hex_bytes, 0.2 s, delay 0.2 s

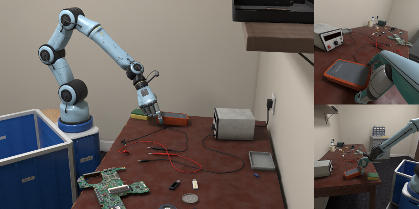R 14 723 1730, 42 91 5, 11 0 -99, 65, tips 18 -1 148, 18 112 149, 8 52 88, -12 47 79, -25 46 71. Camera 769, 0 36 93, 100 0 0

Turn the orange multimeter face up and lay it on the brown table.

8008008008008008007CC80183F8008007BA7FD800800800800800800800800800
